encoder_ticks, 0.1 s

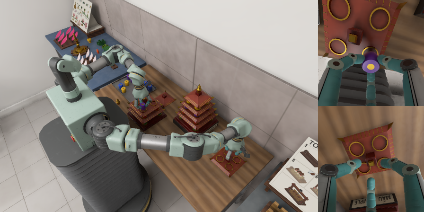R joints 88 53 -104 49 -108 92 13, 557 -543 87, 0 0 -100, -70 71 0, 45, tips 0 -31 146, 27 15 146, -26 15 146. L joints 90 15 -87 119 -126 113 21, 369 4 174, 1 0 -100, 69 -72 1, 30, tips 0 23 145, 20 -11 146, -20 -11 145. Torso joints 354. Base. Camera -65 -787 1118, 39 56 -73, 78 -63 -6
3051,2650,863,2608,823,3096,2198,45,0,-31,146,27,15,146,-26,15,146,3071,2220,1057,3404,609,3335,2284,30,0,23,145,20,-11,146,-20,-11,145,354,0,0,2048

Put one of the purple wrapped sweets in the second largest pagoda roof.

3051,2650,863,2608,822,3096,2198,45,0,-31,146,27,15,146,-27,16,146,3065,2222,1052,3405,603,3330,2285,15,0,6,138,-1,2,134,2,-1,133,354,0,0,2048
